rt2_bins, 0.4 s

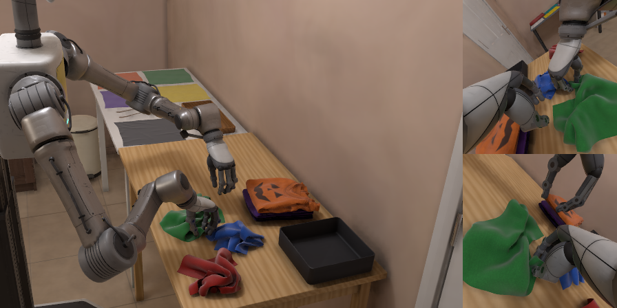R 500 -131 797, 1 0 -100, 90 44 1, 16, tips 16 33 134, 25 66 136, 6 66 135, -11 66 131. L 575 -34 889, 0 -2 -100, -31 95 -2, 33, tips 15 -26 134, 25 -75 135, 6 -76 135, -11 -76 131. Base. Camera 230 -1492 1747, 23 87 -44, 97 -24 4

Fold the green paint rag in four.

0 131 129 128 128 128 128 242 129 131 128 128 125 128 128 124 128 128 124 128 128 128 128 128 128 128 174 128 128 128 128 128 128 128 128 128 128 128 128 128 128 128
